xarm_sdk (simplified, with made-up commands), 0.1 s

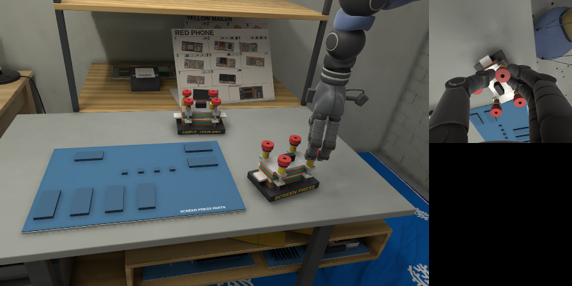R 529 -323 123, 0 0 -100, -71 70 0, 20, tips 0 -20 176, 15 22 177, -15 23 178. Base. Camera 170 295 522, 66 -54 -52, -60 -80 7
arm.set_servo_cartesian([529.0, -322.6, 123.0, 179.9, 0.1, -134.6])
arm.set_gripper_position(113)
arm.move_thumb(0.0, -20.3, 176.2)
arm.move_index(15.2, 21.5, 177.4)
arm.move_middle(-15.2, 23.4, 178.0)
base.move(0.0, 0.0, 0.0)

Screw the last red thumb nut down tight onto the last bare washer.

arm.set_servo_cartesian([529.1, -323.6, 122.7, 180.2, 0.5, -159.4])
arm.set_gripper_position(30)
arm.move_thumb(0.0, -11.5, 173.1)
arm.move_index(15.2, 13.2, 174.9)
arm.move_middle(-15.2, 11.6, 174.6)
